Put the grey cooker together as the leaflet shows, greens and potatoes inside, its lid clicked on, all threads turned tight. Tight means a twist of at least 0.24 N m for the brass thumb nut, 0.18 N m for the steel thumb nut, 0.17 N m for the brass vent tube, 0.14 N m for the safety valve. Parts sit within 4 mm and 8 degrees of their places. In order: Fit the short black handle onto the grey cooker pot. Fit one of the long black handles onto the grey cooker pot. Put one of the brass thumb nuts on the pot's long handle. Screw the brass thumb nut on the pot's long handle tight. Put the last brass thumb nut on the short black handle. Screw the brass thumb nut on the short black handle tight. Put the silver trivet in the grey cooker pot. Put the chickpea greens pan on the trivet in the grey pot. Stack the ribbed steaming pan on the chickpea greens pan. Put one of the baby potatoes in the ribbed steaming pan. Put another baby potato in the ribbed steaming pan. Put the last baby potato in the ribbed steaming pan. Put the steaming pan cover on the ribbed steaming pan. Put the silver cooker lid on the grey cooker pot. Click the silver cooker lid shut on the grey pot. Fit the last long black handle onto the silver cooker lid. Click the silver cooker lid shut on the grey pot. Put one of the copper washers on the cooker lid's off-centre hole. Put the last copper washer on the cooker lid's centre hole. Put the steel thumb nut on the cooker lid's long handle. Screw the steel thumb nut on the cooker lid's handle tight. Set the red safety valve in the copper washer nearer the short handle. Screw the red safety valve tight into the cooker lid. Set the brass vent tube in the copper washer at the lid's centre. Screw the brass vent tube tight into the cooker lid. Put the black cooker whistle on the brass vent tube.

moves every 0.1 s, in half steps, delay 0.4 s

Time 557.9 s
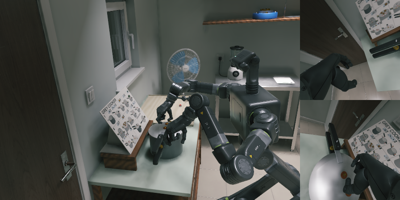C522 R511676585499600500413500450024t516520606i516574608m506543574r490540566l479539560e564648667 L521652490501600500600500505045t515483624i524424625m506423626r490459566l479461560e575655440

Rt500500501i500500501
Rt501498506i499504507
Rt502489514i498515515
Rt501477516i499526514
R502498500t500473510i500525507
Rt500479503i501514501
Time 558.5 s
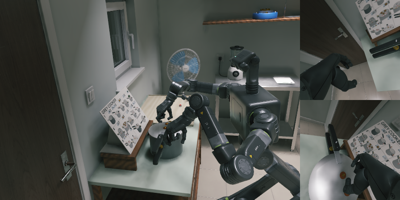C522 R511675585499600500413500450024t516520607i516574609m506543574r490540566l479539560e564648667 L521652490501600500600499505045t515483624i524424625m506423626r490459566l479461560e575655440

Rt498490499i501505499
hold
Ri500501500
Rt499499500
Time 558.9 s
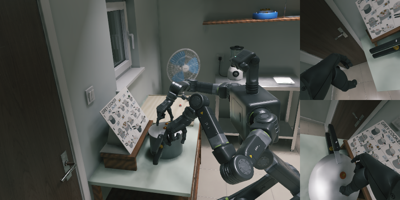C522 R511675585499600500413500450064t517494624i515603624m506543574r490540566l479539560e564648667 L521652490501600500600499505045t515483624i524424625m506423626r490459566l479461560e575655440

hold
hold
R503488505
R507472511t500501500i500499500
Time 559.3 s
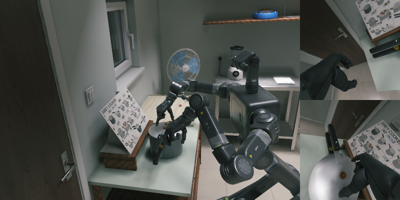C522 R511675585499600500413500450071t516488623i515606623m506543574r490540566l479539560e564648667 L521652490501600500600499505045t515483624i524424625m506423626r490459566l479461560e575655440

R517478535500504500500t500506502i500494502
R532500565500510500500t500511501i500489501
R540520588500512500500t500515501i500485501
R545526601500512500500i500488500e591506573
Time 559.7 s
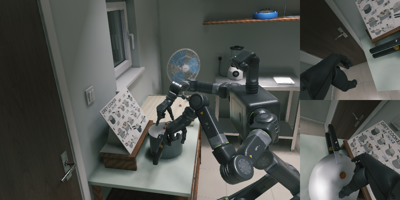C522 R512674586499600500413500450072t515488623i515606624m506543574r490540566l479539560e564647667 L521652490501600500600499505045t515483624i524424625m506423626r490459566l479461560e575655440

R545528601500512500500t500510500i500489500e600500568
R545530599500512500500t500512500i500488500
R545528597500512500500t500513500i500488500
R547530599500512498500i500495500
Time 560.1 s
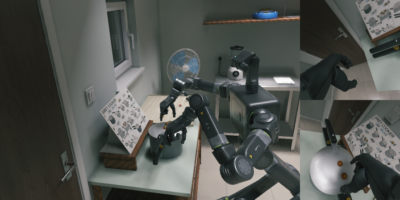C522 R518675600499600500410499456051t515501625i515591625m506543574r490540566l479539560e573647676 L521652490501600500600499505045t515483624i524424625m506423626r490459566l479461560e575655440

R547528599500512498500t500502500i500497500
R545528599500512500500t500502500
R545528597500512500500t500500499i500496500
R545528597500512498500t500500499i500499500
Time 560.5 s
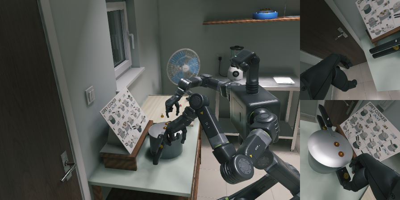C522 R526681620499600500407499464030t515515625i515577625m506543574r490540566l479539560e595647689 L521652490501600500600499505045t515483624i524424625m506423626r490459566l479461560e575655440

R545530599500512498500t500501500
R543530599500512500500e600476493
R543530599500514500500
R543528597500514500500
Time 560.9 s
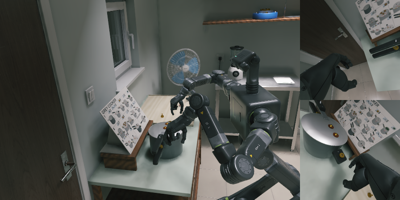C522 R536687641499600500404499472026t515517624i515574626m506543574r490540566l479539560e619644695 L521652490501600500600500505045t515483624i524424625m506423626r490459566l479461560e575655440

R545528599500512500500
R545528599502512500500
R545528599502512500500e551490483
R543530599500512498500e542498486
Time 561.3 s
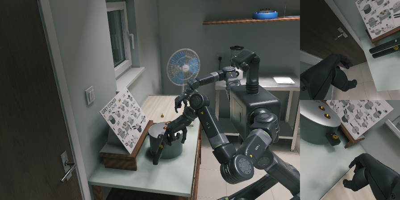C522 R545694661499600500402499481026t515518624i515575626m506543574r490540566l479539560e639638694 L522652490500600500600500505045t515483624i524424625m506423626r490459566l479461560e575656440

R543530599500512500500e534502486
R543530597500512500500e526504489
R543526597500514500500e523508491
R543528597500514498500e517514494
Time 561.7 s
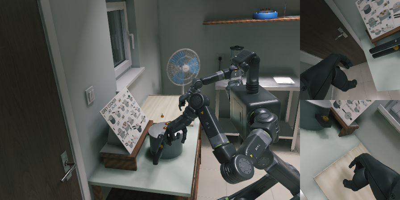C522 R554700682499600500401499489026t515518624i515575626m506543574r490540566l479539560e652634690 L522652490500600500600500505045t515483624i524424625m506423626r490459566l479461560e575655440

R543528597502512498500
R543528597502512500500
R542528594502512500500
R538526590500512500500
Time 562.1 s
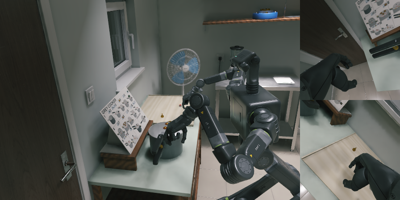C522 R563706703500600499400500499026t515518624i515575626m506543574r490540566l479539560e658635688 L522652490500600500600500505045t515483624i524424625m506423626r490459566l479461560e575655440

R529520571500508498500
R522512549502506498500
R511506526
hold
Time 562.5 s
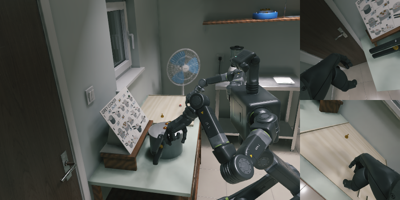C522 R572713723500600500400500507026t515518624i515575626m506543574r490540566l479539560e660640688 L522652490500600500600500505045t515483624i524424625m506423626r490459566l479461560e575656440

R500498500500500500500
hold
hold
hold
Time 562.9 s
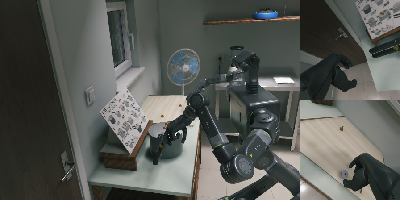C522 R576716732500600500401500511026t515518624i515575626m506543574r490540566l479539560e659643688 L522652490500600499600500505045t515483624i524424625m506423626r490459566l479461560e575656440

hold
hold
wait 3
R497498495
hold
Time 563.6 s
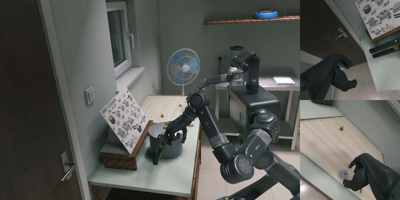C522 R576716732500600500401500511026t515518624i515575626m506543574r490540566l479539560e659643688 L522652490500600499600500505045t515483624i524424625m506423626r490459566l479461560e575656440

R497498495
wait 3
R500500498
R501504496
R501508496
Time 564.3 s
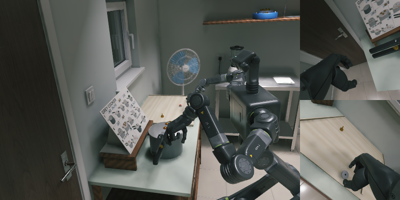C522 R575716732500600500401500511026t515518624i515575626m506543574r490540566l479539560e658643688 L522652490500600499600500505045t515483624i524424625m506423626r490459566l479461560e575656440

R500510498
R500510498
R500510498
R498510498
R498508498
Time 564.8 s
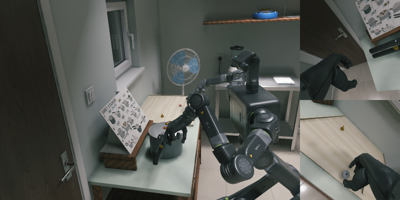C522 R576717732500600500401500511026t515518624i515575626m506543574r490540566l479539560e658643688 L522652490500600499600500505045t515483624i524424625m506423626r490459566l479461560e575656440

R498508498
R500510498
hold
hold
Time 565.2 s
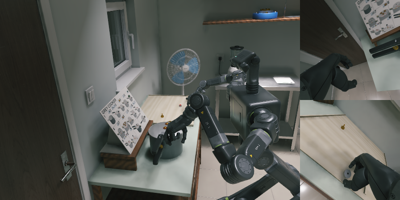C522 R576720732500600500401500511026t515518624i515575626m506543574r490540566l479539560e658644689 L522652490500600499600500505045t515483624i524424625m506423626r490459566l479461560e575656440

R498498498t500501500i500499500
Rt500507500i500493500
Rt500512500i500488500
Rt500503500i500496500
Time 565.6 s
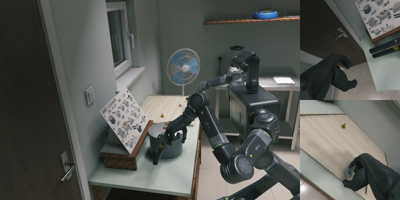C522 R576722732500600500401500511026t515518624i515575626m506543574r490540566l479539560e658645689 L522652490500600499600500505045t515483624i524424625m506423626r490459566l479461560e575656440

Rt500506499i500494499m500500499r500500499l500500499
Rt500510497i501490497m500500497r500500497l500500497
Rt501514496i502486496l501500497
Rm500500497r500500497
Rt501513497i502486496m500500497r500500497l501501498
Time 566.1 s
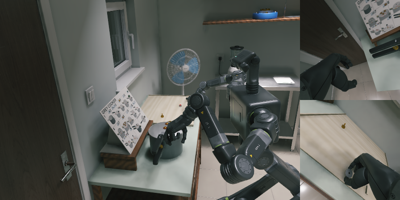C522 R576722731500600500401500511014t515526625i515567626m506543574r490540566l479539560e657645689 L522652490500600499600500505045t515483624i524424625m506423626r490459566l479461560e575656440

Rm500500497l501500498
Rm500500497r500500497l500500498
Rm500500497r500500497l500500498
R498492498
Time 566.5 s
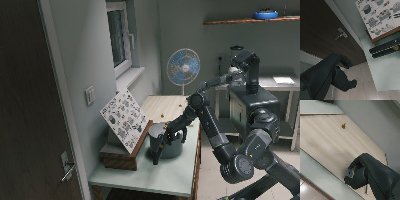C522 R576722732500600500401500511012t515528624i516566625m506543571r490540563l479539557e657645689 L522652490500600499600500505045t515483624i524424625m506423626r490459566l479461560e575656440

R497476494m500500497r500501498l500501498
R492460483500496500500
R480450453500488500500
R470448425500480500500m500501499r500501499l500501499
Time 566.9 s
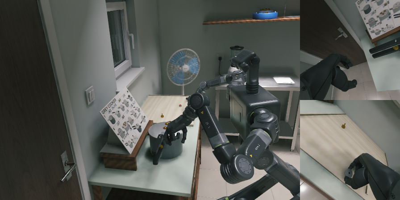C522 R576722731500600500401500511012t515528624i516566625m507544567r490540560l479539554e657645689 L522652490500600499600500505045t515483624i524424625m506423626r490459566l479461560e575656440

R460450408500476500500
R457450401500474500500
R459452402500474500500m500501499r499501499l500501499
R459450402500474500500
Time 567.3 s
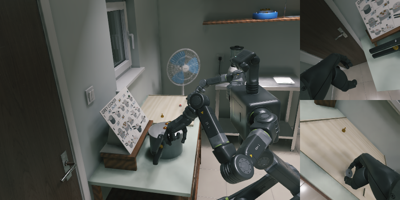C522 R574715727500600500400500507012t515527624i515566625m507544564r490541558l479540552e659642688 L522652490500600499600500505045t515483624i524424625m506423626r490459566l479461560e575656440

R457450401498474500500
R457450401498474500500
R457452401498474500500e472504512
R459452400500474500500e468508514
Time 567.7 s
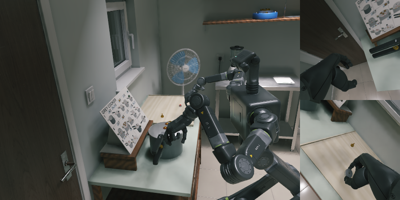C522 R566705708500600501401500489013t515528624i515566625m507545563r490541557l478542551e660638688 L522652490500600499600500505045t515483624i524424625m506423626r490459566l479461560e575656440

R459452402500474500500e457510516
R459452402500474500500
R457452401498474500500
R457454399498474500500
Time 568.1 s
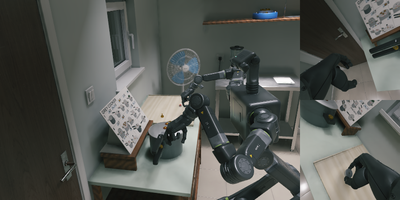C522 R557695688500600500404500471013t515528624i515566625m507545562r490542556l478542551e656637689 L522652490500600499600500505045t515483624i524424625m506423626r490459566l479461560e575655440

R457458399500474500500
R457462397500474500500
R457466397500474500500
R456468395498472500500
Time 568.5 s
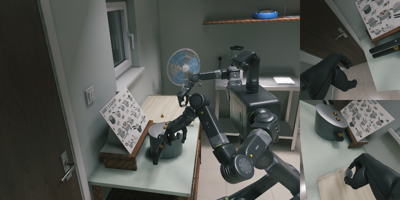C522 R549686668500600500411500454013t515528624i515566625m507545562r490542556l478542551e645638693 L522652490500600499600500505045t515483624i524424625m506423626r490459566l479461560e575655440

R456474393498472500500
R456478395500472500500
R456482395500472502500
R456484393500472502500e384508464
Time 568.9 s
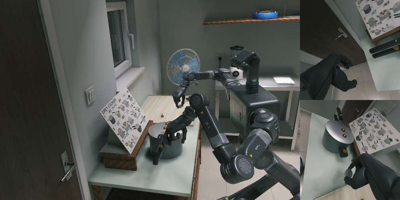C522 R540678647500600500422500438013t515528624i515566625m507545562r490542556l478542551e627642695 L522652490500600499600500505045t515483624i524424625m506423626r490459566l479461560e575655440

R456490391500472500500e387504456
R458494393500472500500e390506447
R458496393500472502500e397506440
R458498391500472502500e402504432
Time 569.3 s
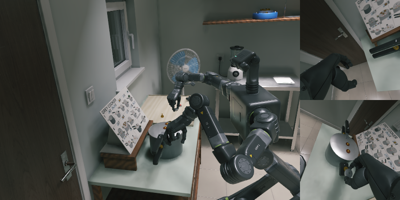C522 R531674625500600500436500423013t515528624i515566625m507545562r490542556l478542551e603646692 L521652490500600499600500505045t515483624i524424625m506423626r490459566l479461560e575655440

R458498393500472502500e406500423
R458498393498472500500e413502415
R458498393498472500500e418500408
R458496393498472502500
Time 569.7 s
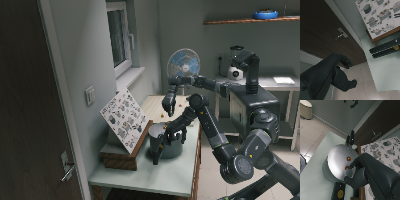C522 R522673603500600500453500412013t515528624i515566625m507545562r490542556l478542551e580647681 L521652490501600499600499505045t515483624i524424625m506423626r490459566l479461560e575655440

R458498395500472502500
R457496397500474502500
R459498402500474502500
R466498411500476502500
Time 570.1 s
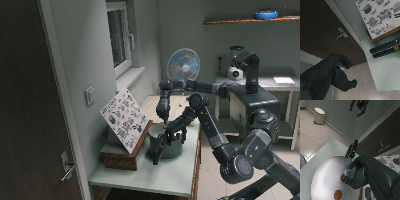C522 R512672581501600500471500404013t515528624i515566625m507545562r490542556l478542551e561647663 L521652490500600500600500505045t515483624i524424625m506423626r490459566l479461560e575655440

R475496432500482502500
R484496457498490502500
R492496483498496502500
hold
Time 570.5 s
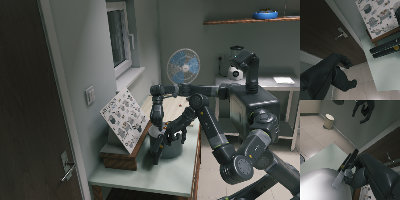C522 R503673559501600500491500400013t515528624i515566625m507545562r490542556l478542551e549646641 L521652490501600500600499505045t515483624i524424625m506423626r490459566l479461560e575655440

R503498505500500502500
hold
hold
hold
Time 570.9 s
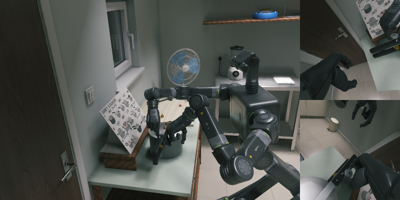C522 R499673548501600500500500400013t515528624i515566625m507545562r490542556l478542551e545645628 L521652490501600500600499505045t515483624i524424625m506423626r490459566l479461560e575655440

hold
hold
hold
hold
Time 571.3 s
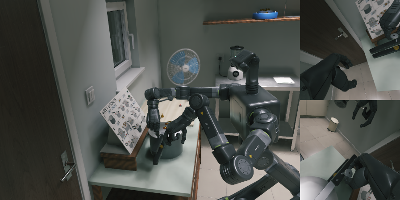C522 R499673549500600500500500400013t515528624i515566625m507545562r490542556l478542551e545645629 L521652490501600500600500505045t515483624i524424625m506423626r490459566l479461560e575655440

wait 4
R503496505
R503496506
hold
hold
hold
R506500501e500494502
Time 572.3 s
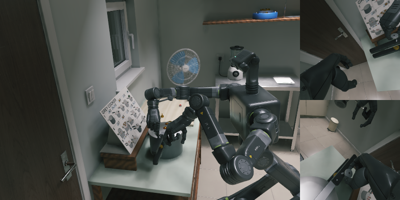C522 R499673549500600500500500400013t515528624i515566625m507545562r490542556l478542551e545645629 L521652490501600500600499505045t515483624i524424625m506423626r490459566l479461560e575655440

R510500501
R512500504
R514502504
R512502504
R512504504
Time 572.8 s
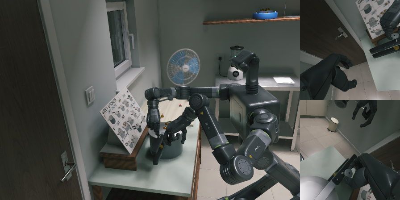C522 R500673549500600500500500400013t515528624i515566625m507545562r490542556l478542551e545645629 L521652490501600500600499505045t515483624i524424625m506423626r490459566l479461560e575655440

R508504503
R506508503
R504508503
R502508502
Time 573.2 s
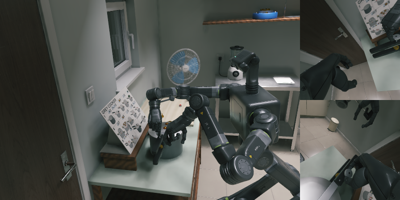C522 R502673549500600500500500400013t515528624i515566625m507545562r490542556l478542551e546645631 L521652490501600500600499505045t515483624i524424625m506423626r490459566l479461560e575655440

R502508502
R502498502
hold
hold
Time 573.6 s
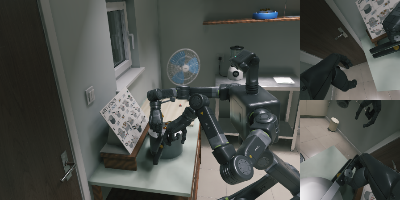C522 R503675549500600500500500400013t515528624i515565625m507545562r490542556l478542551e546647632 L521652490501600500600499505045t515483624i524424625m506423626r490459566l479461560e575655440

hold
hold
hold
R502496502
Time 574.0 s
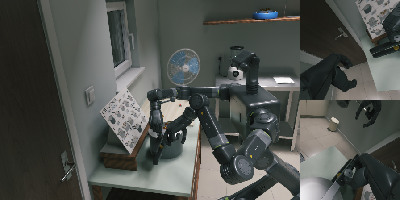C522 R503675550500600500500500400013t515527624i515565625m507545562r490542556l478542551e546647632 L521652490501600500600499505045t515483624i524424625m506423626r490459566l479461560e575656440

R500488502
R496480501
R490480503
R484488502
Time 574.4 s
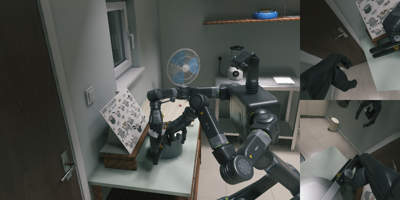C522 R503675550500600500500500400013t515527624i515565625m507545562r490542556l478542551e546647632 L521652490501600500600499505045t515483624i524424625m506423626r490459566l479461560e575655440

R488496502
hold
R502498502500500500500
hold
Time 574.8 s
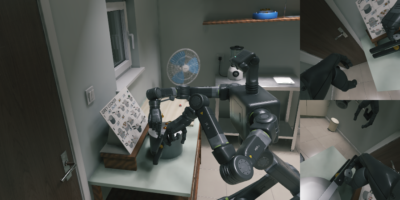C522 R501673550500600500500500400013t515527624i515565625m507545562r490542556l478542551e546645631 L521652490501600500600499505045t515483624i524424625m506423626r490459566l479461560e575655440

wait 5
R506498503
R508500501
R510502501
R512502500
